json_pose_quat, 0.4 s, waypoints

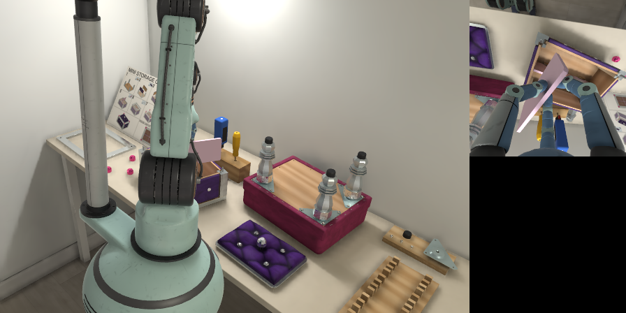R 312 302 244, -1 0 -100, 39 92 -1, 16, tips 0 -9 146, 16 10 147, -17 10 147. Base. Camera -473 -566 903, 66 55 -51, 66 -75 6
{"arm": {"position": [0.312, 0.302, 0.244], "rotation": [0.005, -0.200, -0.980, 0.003], "gripper": 0.016, "thumb": [0.000, -0.009, 0.146], "index": [0.016, 0.010, 0.147], "middle": [-0.017, 0.010, 0.147]}, "base": [0.000, 0.000, 0.000]}

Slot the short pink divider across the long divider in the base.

{"arm": {"position": [0.328, 0.386, 0.237], "rotation": [0.005, -0.138, -0.990, -0.003], "gripper": 0.001, "thumb": [0.000, 0.007, 0.137], "index": [0.013, -0.001, 0.143], "middle": [-0.014, -0.002, 0.143]}}
